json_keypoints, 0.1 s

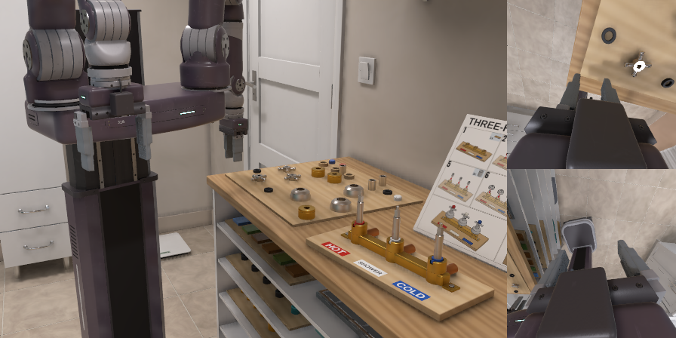R 357 -206 261, 0 0 -100, 0 -100 0, 94. L -73 376 70, 0 -1 -100, 99 -14 1, 42. Base. Camera 1156 -570 491, -73 61 -29, 64 77 -1
{"right": {"points": [357.2, -205.8, 380.6, 357.1, -149.0, 260.5, 357.1, -263.0, 260.6]}, "left": {"points": [-74.0, 377.1, 190.0, -43.0, 371.8, 70.1, -103.9, 380.7, 69.8]}, "base": [0.0, 0.0, 0.000]}

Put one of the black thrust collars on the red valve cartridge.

{"right": {"points": [357.1, -206.4, 380.5, 357.0, -149.5, 260.4, 357.0, -263.5, 260.5]}, "left": {"points": [-67.9, 392.8, 189.5, -36.9, 387.6, 69.6, -97.8, 396.5, 69.3]}, "base": [0.1, -0.1, 0.000]}
